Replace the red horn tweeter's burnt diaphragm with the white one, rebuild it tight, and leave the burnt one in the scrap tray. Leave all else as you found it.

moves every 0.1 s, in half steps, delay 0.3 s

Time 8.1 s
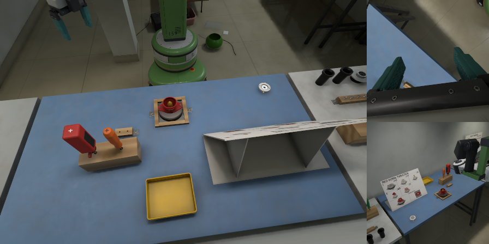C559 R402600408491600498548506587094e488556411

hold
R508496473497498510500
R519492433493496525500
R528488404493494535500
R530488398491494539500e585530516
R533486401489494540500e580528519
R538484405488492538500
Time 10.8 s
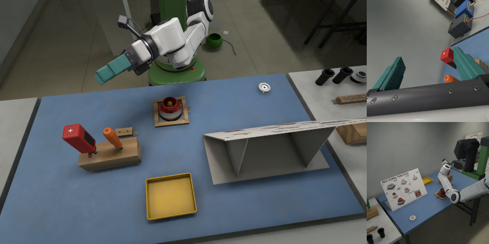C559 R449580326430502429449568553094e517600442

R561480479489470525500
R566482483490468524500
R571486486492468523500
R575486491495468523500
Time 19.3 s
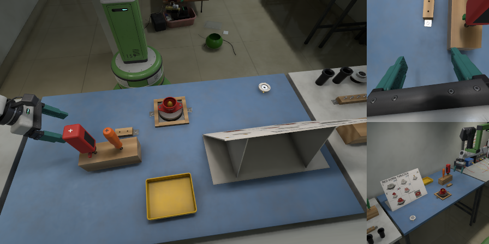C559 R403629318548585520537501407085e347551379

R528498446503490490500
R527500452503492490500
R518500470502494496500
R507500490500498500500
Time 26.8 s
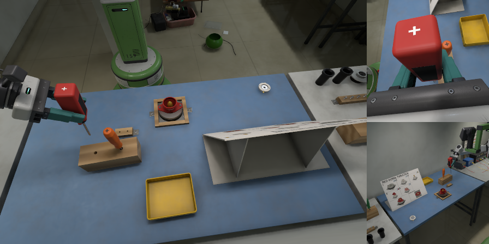C559 R434599318572568516521500402046e347548377

R558498544501500492500
R554498535503500493500
R553498533503500493500
R556498534501500494500
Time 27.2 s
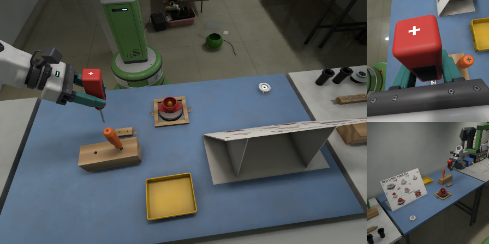C559 R446599330570569515521500402046e346544379

R559498534501500494500
R563498534501498494500
R566498534500498493500
R574498538501500492500
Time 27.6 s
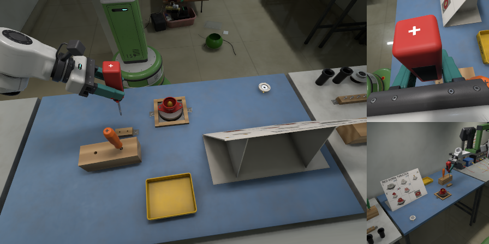C559 R457599337573566516521500402046e348546377

R587498544503500490500
R597498547502500489500
R598496548502500489500
R594498546502500489500e555508456
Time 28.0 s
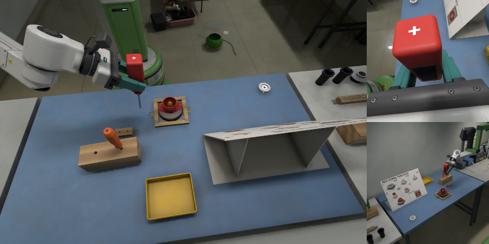C559 R472599345576562517522500402046e353549371

R586502542502500489500
R568512533501500492500
R543526523501502494500
R523542511
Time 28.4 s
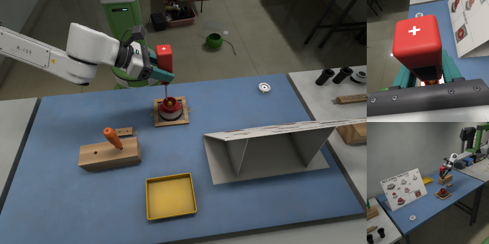C559 R495600356581555519522500402046e367553360

R508550504
R500540500
hold
hold
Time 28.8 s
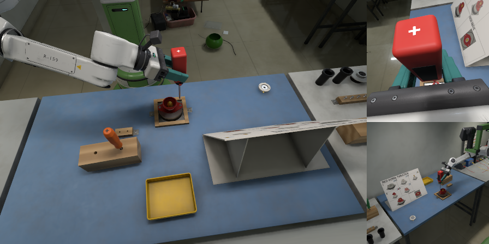C559 R501608359583553518521500402046e372559359

R500498500
hold
R500504500
R499512498
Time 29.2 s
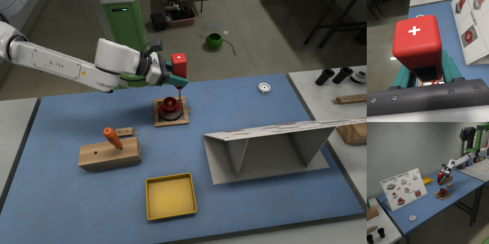C559 R501610359583553518521500402046e372561359

R499518498499500498500
R499516498
R497514500
R498512501
